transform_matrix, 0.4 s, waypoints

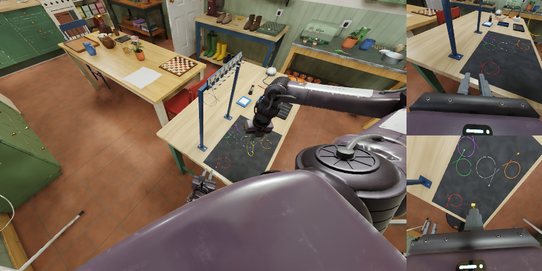R 335 -422 225, 1 0 -100, -44 -90 -1, 0. L 326 -177 87, 63 -62 -47, -71 -71 0, 20. Base. Camera 116 -37 792, 50 -26 -82, -46 -89 0
right matrix: 0.897 -0.442 0.012 0.335 -0.443 -0.897 0.001 -0.422 0.011 -0.006 -1.000 0.225; gripper: 0.000
left matrix: 0.330 -0.706 0.626 0.326 -0.333 -0.708 -0.623 -0.177 0.883 -0.003 -0.469 0.087; gripper: 0.020
base: 0.000 0.000 0.000

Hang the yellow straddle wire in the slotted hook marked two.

right matrix: 0.968 -0.006 0.251 0.357 -0.008 -1.000 0.007 -0.408 0.251 -0.009 -0.968 0.315; gripper: 0.001
left matrix: 0.331 -0.706 0.626 0.326 -0.333 -0.708 -0.623 -0.177 0.883 -0.002 -0.470 0.087
